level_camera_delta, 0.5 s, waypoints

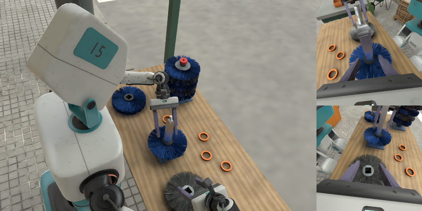R 178 977 451, -32 70 63, 89 0 46, 75. L 95 980 708, 14 71 -69, -98 0 -20, 72. Base. Camera 1078, 4 74 67, 100 -6 0

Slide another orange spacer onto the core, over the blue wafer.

R500500500 L475500599502468501500 B500500500
